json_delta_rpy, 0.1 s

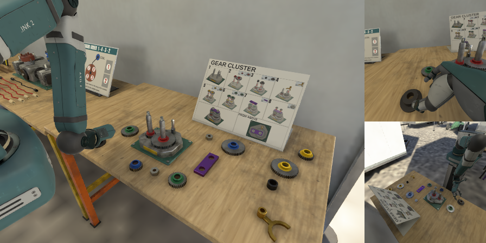R 376 270 52, 11 72 -69, 99 -15 0, 38, tips 15 10 124, 15 83 125, 6 43 75. Base. Camera 105 -408 529, 63 57 -53, 66 -75 -2

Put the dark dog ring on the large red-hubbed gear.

{"arm": {"position": {"x": -0.2, "y": 0.1, "z": -1.0}, "rotation": {"roll": -0.4, "pitch": -0.2, "yaw": 0.3}, "grip": 0.40}}
